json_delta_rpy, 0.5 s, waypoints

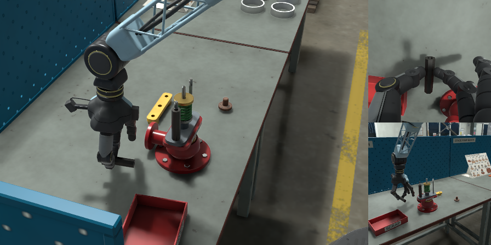R 806 411 79, 4 5 -100, 29 -95 -4, 13, tips 0 -20 175, 30 97 176, 0 17 178, -30 94 176. Camera 277 1169 881, 32 -72 -61, -91 -42 1

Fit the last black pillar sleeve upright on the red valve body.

{"arm": {"position": {"x": -5.0, "y": -57.0, "z": 115.8}, "rotation": {"roll": 20.8, "pitch": -19.0, "yaw": 15.0}, "grip": 0.00, "thumb": {"thumb_x": 0.0, "thumb_y": 24.1, "thumb_z": -11.8}, "index": {"index_x": 0.0, "index_y": -0.4, "index_z": 0.2}, "middle": {"middle_x": 0.0, "middle_y": -38.3, "middle_z": -21.5}, "ring": {"ring_x": 0.0, "ring_y": 0.1, "ring_z": -0.1}}}
